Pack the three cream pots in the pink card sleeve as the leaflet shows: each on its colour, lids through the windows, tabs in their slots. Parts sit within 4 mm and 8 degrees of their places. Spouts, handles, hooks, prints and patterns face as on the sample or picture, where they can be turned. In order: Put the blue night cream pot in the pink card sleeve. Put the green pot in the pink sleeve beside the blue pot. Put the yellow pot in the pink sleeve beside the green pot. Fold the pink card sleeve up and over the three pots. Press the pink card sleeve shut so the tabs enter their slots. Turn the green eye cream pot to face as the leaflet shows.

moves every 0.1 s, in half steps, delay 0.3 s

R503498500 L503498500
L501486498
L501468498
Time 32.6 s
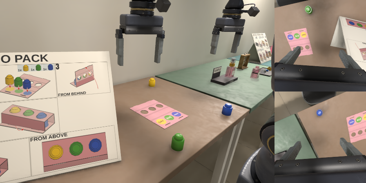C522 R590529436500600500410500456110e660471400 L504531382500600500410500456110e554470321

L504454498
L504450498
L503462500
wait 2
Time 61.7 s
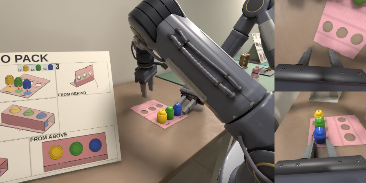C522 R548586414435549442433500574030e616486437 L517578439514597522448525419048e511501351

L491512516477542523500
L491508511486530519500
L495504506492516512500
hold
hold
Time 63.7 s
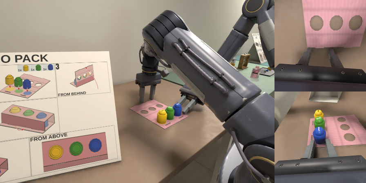C522 R548586415435548442433500574030e616486437 L516589441497600499419497441048e519509366

L512474489504504490500
L512478489506504484500
L513484488511502478500
L512490489515498473500
L511492488517494472500
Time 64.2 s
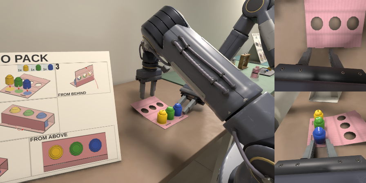C522 R548586415435549442433500574030e616486437 L516583440499600501419500441048e518507363

L511494488515490476500
L508494491512478484500
L504494493505468491500
L498494496498460499500
L497494497493458502500
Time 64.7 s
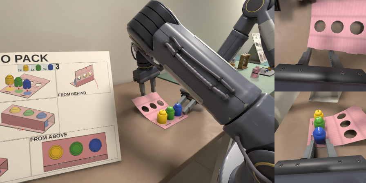C522 R548586414435549442433500574030e616486437 L518580439518597516425524438048e510505353

L500496497494472500500
L503498497497488500500
hold
hold
L498498496493474502500e510494506
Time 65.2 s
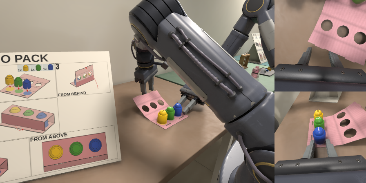C522 R548586414435549442433500574030e616486437 L517578438514597522447526419048e512500350

L491494492485448505500
L488490489478430507500
L486486485473422506500
L489484480475418502500
L491482476479416500500
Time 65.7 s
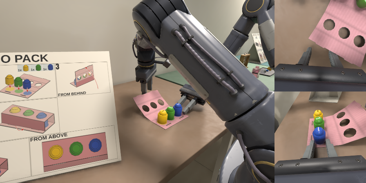C522 R548586414435549442433500574030e616486437 L515577438508598519462521410048e514498351

L497480470486418498500e517488502
L502478467493422499500
R503518500 L506478463497432500500
R503516500505500494500 L512478462498446499508
L516482466497466497500
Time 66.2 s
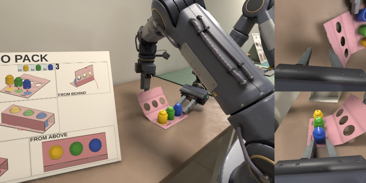C522 R548586414435549442433500574030e616486437 L512573433500600501531501405048e523495357

R503514500 L519486472492482493519
L522490472483494486500
R503514500504500495500 L528498468474500478511
L530506465468500472500
L535512459465500470500
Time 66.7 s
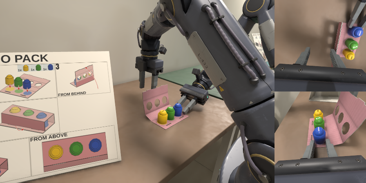C522 R548586414435549442433500574030e616486437 L515569424502600498567497426064e526489351

L539520455464500468500
L542524452464500468500
L542528452467500471500
L541530453476500476500e479528509
L534524461492500493500e486496485
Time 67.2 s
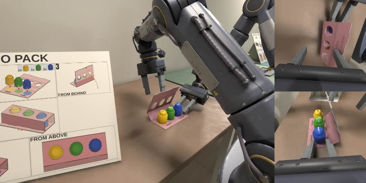C522 R548586415436550442433500574030e616486437 L524570415525592472562462432075e523496357

L527516466511500509500e500462463
L521510473526500522500
L518508479533500529500
L513508485535500530500
L509512489533500529500
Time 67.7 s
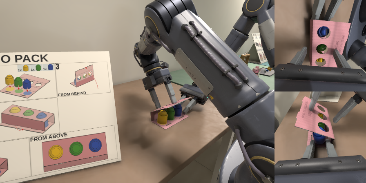C522 R548586414436550442433500574030e616486437 L533577405537584459556445438075e520498357

L505514491532500528500
L504514495529500528500
L501514498526500522500
L500518500523502520500
L500522500517500514500
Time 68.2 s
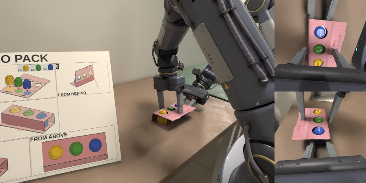C522 R548586414436550442433500574030e616486437 L536580401513598486566481428075e527482342

L498530499511500509500
L497530500506500505500
R502514501504500495500 L497526500
L499510502
L499496502500500500495
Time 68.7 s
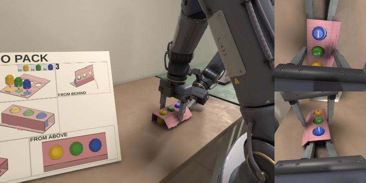C522 R548586414436550442433500574030e616486437 L537584401498600503567504426075e532477338

L497490503
L497490503500500500490
L497494503502500501490
L497496503502500501497
hold
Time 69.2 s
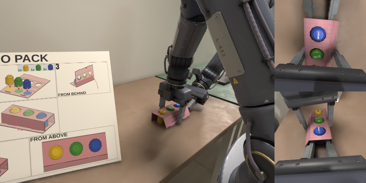C522 R548586414436550441432500574030e616486437 L536587401497600503567505426070e532478339

hold
hold
hold
hold
hold
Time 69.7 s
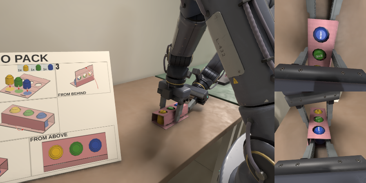C522 R548586414436550441433500574030e616486437 L535586402496600503567505426062e532478339

L501508498495500496500
R503512500 L503514497492500493500
R503504500 L501516498494500495500
R504496501 L500510497
R515492507 L500506497
R524486515501500498493
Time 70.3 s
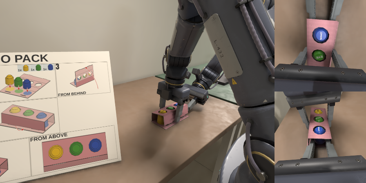C522 R548586414436550442433500574030e616486437 L536587402499600501567501426063e531479341

R528474519
R525462514500500500470
R520448504
R514442493
R503446481
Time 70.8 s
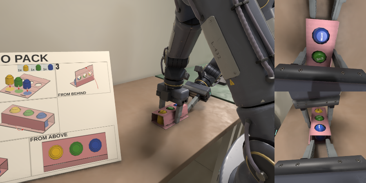C522 R552583418437552442433500574030e620483434 L536588402500600500567500426063e531480342

R491460474
R482480471
R481498473
R484512478
R489522485
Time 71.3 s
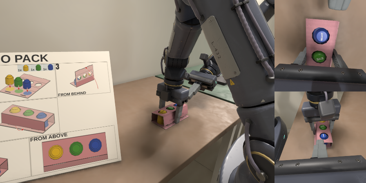C522 R554571416437552442433500574000e628475425 L536588402500600500567500426063e531480342

R495528490 L500502497
R500528494
R503522497 L501496496
R503516497 L501490496e494498492
hold
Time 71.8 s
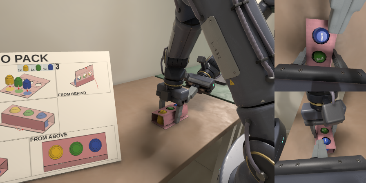C522 R551574411437551442433500574000e625477427 L536588402500600499567500426063e531480342

hold
hold
L501496498500500500488
R501506498
hold
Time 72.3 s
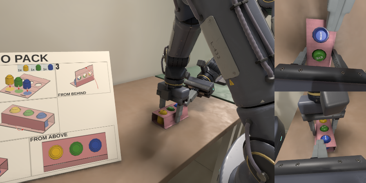C522 R551577411436551442433500574000e623478429 L536587402500600500567500426063e530480341

hold
hold
hold
R501508498 L500498497498500499495
R503514497
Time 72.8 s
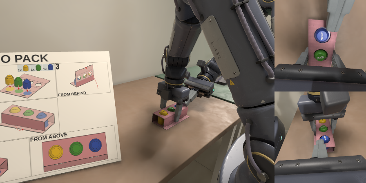C522 R551577411436551442433500574000e623479430 L536587402500600500567500426055e530480341

R503518497
hold
L501498498
hold
hold
R504504498 L501496498
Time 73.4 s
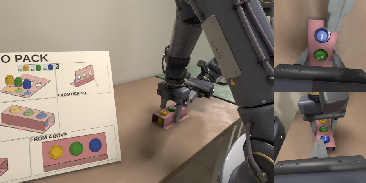C522 R551577411436549441433500574000e623479430 L536587402499600501567501426055e530479341

R506492500504500495540 L500492497497500497540
R509480505504500495540 L500492497498500499540
R515468510503500497540 L503494497498500499540
R522462517501500498540 L503498497498500499540
R528464522500500500535 L501496498500500500532
R532466528 L501474498
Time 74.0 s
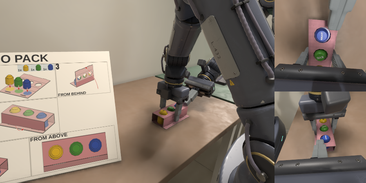C522 R552575411437551442433500574000e625478428 L535586402500600500567500426064e530479340

R533470526 L500446497
R534472527 L495416493
R534472527 L489398488
R532474528 L485406484
R526480522 L482434481
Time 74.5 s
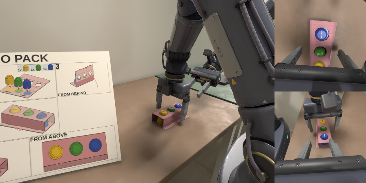C522 R559567418437552442433500574050e633474422 L536581402500600500567500426109e531478337

R516488512 L488466487
L495486493
R501500498
hold
hold
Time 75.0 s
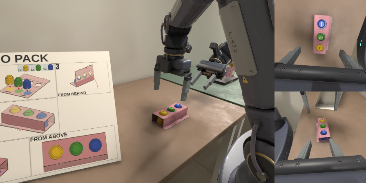C522 R566561424437552442433500574050e638472419 L532561399500600500567500426110e533473326

hold
hold
R500500497 L501502498
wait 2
R500498497
hold
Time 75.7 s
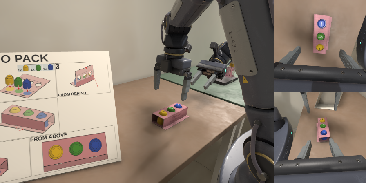C522 R566561424437552442433500574050e638472419 L532562399500600500567500426110e533473326

L503504500500500500460
L506516502500500500460
L509526505500500500460
L509530508
L511530509500500500460
L511530509500500500460
L511528509500500500467
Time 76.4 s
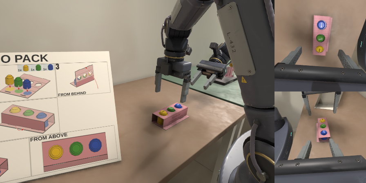C522 R566561424437552442433500574050e638472419 L533565399500600500567500426096e533474328

L510526506
L509522505
hold
hold
hold
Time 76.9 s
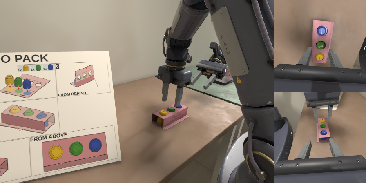C522 R566561424437552442433500574050e638472419 L536573402500600499567500426040e533476334

hold
L500508497
L500516497
L501518498
L501516498500500500497e492508506
L500512497e490506505
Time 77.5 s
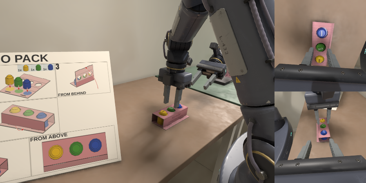C522 R566561424437552442433500574050e638472419 L536574403500600499567500426037e533476335

L500508497
L501502498
hold
L501498498502500501497
hold
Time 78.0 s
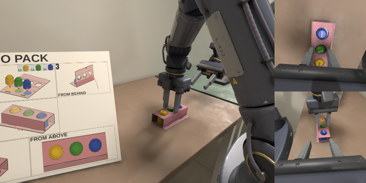C522 R566561424437552442433500574050e638472419 L536578403500600499567500426037e531477337

L500498497500500500497
hold
L500500497500500500497
L501500498
L501500498500500500497
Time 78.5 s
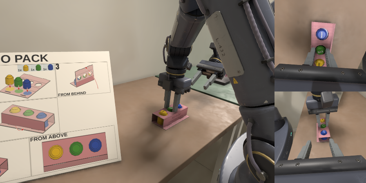C522 R566561424437552442433500574050e638472420 L536579403500600500567500426028e531477337

hold
hold
L501498498500514500500
L501498498500532500500
L500498497501554498500
L500500497501572498500
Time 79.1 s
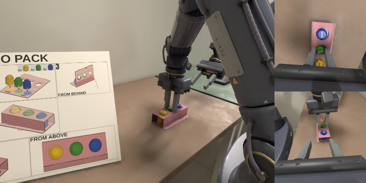C522 R566561424437552442433500574050e638472420 L536579403500600499567500426024e531477337

L500500497500586500500
L501498498500596500500
L501498498500600500500e469518496
L500498497500600500500
L500500497500600500500
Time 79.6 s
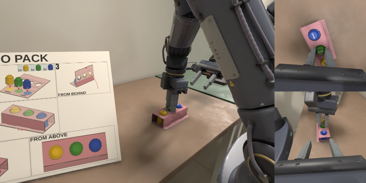C522 R566561424437552442433500574050e638472419 L536579403500600500521500402024e528479336

L501500498500598500500
L501500498500590500500
L498498499500578500500
L500498497500560500500e480516499
L501498498500544500500
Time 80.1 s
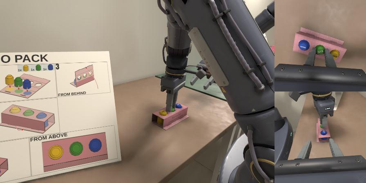C522 R566561424437552442433500574050e638472419 L536579403500600500437500422024e521483335

L501500498500524500500
hold
hold
hold
L500498497500500500508
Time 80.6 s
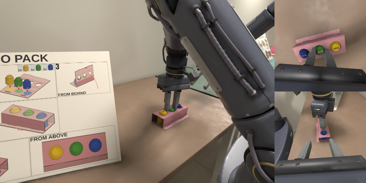C522 R566561424437552442433500574050e638472419 L536579403500600500408500462024e517486335

hold
hold
hold
hold
hold
hold
